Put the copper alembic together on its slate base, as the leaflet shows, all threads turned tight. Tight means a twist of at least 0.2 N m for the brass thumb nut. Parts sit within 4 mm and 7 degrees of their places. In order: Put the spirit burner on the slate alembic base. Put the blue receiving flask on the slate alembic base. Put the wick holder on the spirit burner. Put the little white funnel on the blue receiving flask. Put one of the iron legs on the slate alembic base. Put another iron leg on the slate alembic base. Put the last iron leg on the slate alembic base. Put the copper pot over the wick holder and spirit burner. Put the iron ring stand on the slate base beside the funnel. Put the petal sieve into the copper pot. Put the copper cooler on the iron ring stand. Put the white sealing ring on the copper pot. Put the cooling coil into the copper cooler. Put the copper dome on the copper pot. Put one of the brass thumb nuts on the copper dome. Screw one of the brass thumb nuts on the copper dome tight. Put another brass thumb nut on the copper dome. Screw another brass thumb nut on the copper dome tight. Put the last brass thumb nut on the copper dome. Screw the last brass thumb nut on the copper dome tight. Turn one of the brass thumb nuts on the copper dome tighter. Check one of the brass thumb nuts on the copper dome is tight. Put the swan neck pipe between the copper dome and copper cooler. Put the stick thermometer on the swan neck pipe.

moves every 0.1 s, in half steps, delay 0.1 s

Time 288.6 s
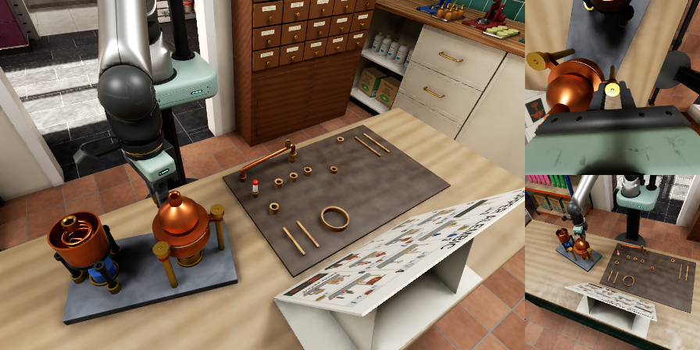C544 R452613343500600500441500581024e436511422

R500500500500526500500
hold
hold
R500500500500534500500
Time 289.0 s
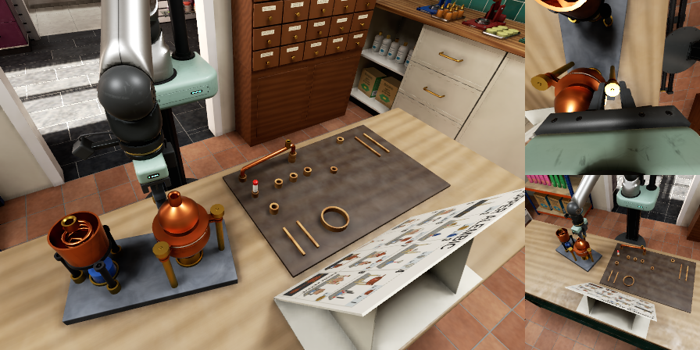C544 R452613343500600500456500590024e437511422

R500500500500562500500
R502500501500544500500
R502500501500516500500
hold
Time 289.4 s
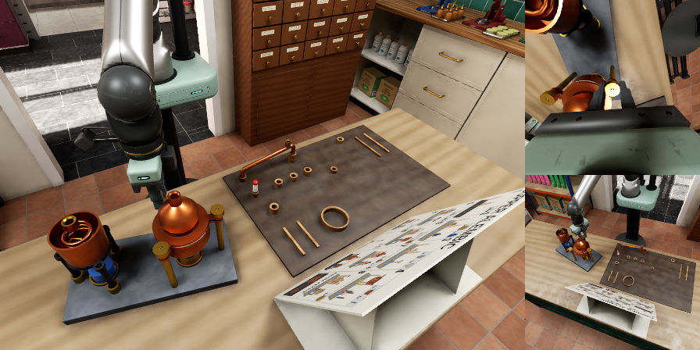C544 R452613343500600500484500599024e439512423

hold
R500500500500536500500
R500500500500562500500
R500500500500544500500
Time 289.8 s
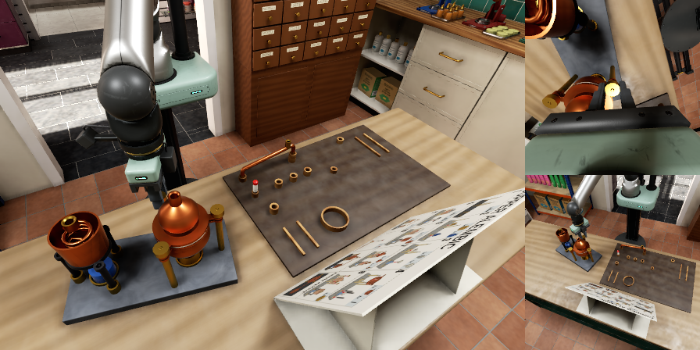C544 R452613343500600500501500600024e441512423

R499500502
R499500502
hold
R499500502500502500510
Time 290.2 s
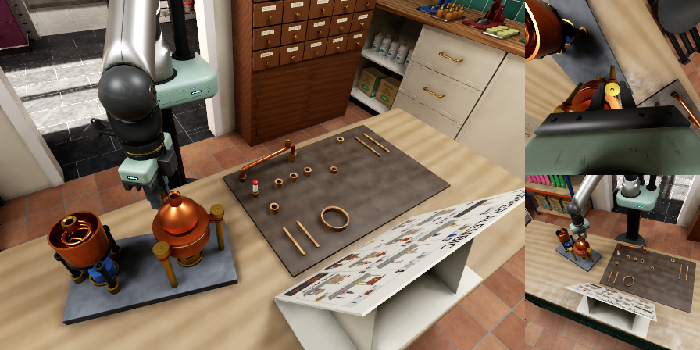C544 R452613343500600500514500599025e442512423

R499500502500502500509
hold
hold
R500496500
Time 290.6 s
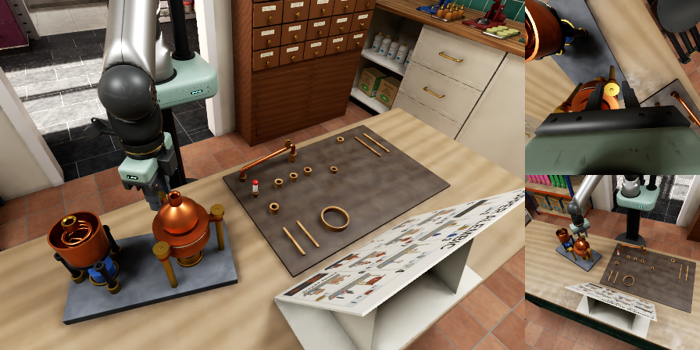C544 R452613343500600500514500599034e442512423

R500480500
R500462500
R500442500500498500500
R503426499500494500500
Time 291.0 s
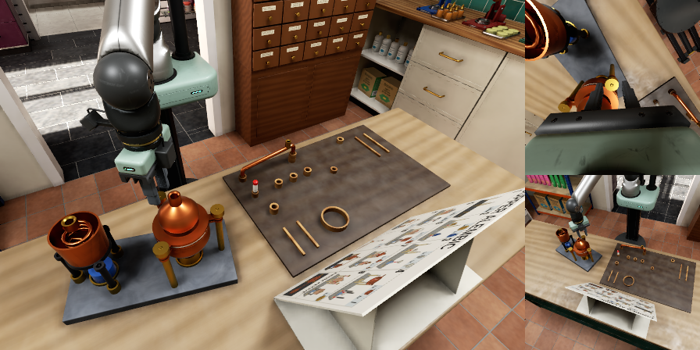C544 R452604343500600500514500599034e441509426

R510420497500484500500
R517424496500474500500
R522450494502466501500
R524476492502458501500
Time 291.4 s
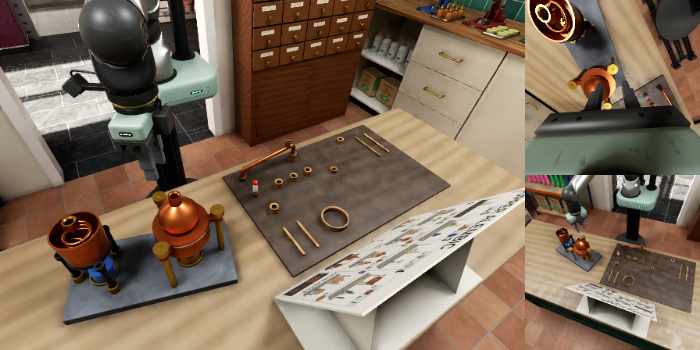C544 R455589343500600500495500600034e439506428

R527494491500456500500
R528498494500456500500
R528502494500456500500
R527504491500456500500
